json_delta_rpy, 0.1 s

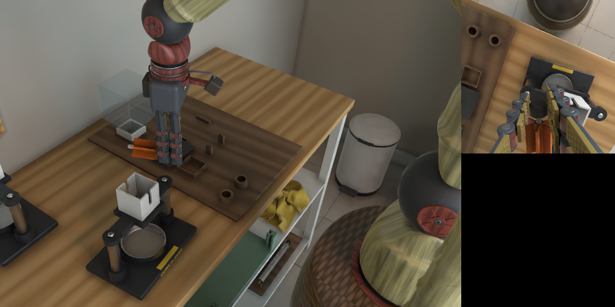R 497 110 1088, 0 -1 -100, -55 84 -1, 24. Camera -21 565 1674, 48 -59 -65, -74 -67 6

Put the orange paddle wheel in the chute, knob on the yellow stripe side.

{"arm": {"position": {"x": -9.1, "y": 19.5, "z": 8.2}, "rotation": {"roll": -0.1, "pitch": 0.0, "yaw": -3.7}, "grip": 0.11}}
